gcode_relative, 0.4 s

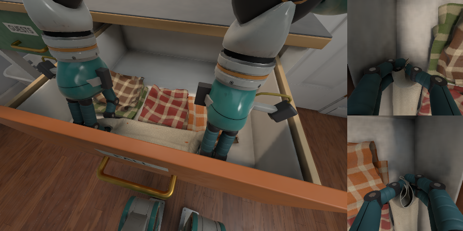R 259 -31 49, -31 1 -95, -95 1 31, 0, tips 0 -5 143, 12 7 145, -12 8 145. L 258 198 48, -30 0 -95, 95 0 -30, 0, tips 0 6 142, 12 -7 145, -12 -8 145. Base. Head 14 58. Camera 166 17 299, 51 13 -85, 24 -97 0

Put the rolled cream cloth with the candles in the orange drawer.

T1 G91 G1 X-0.6 Y0.0 Z-14.5
T2 G91 G1 X-0.3 Y-0.4 Z-14.4
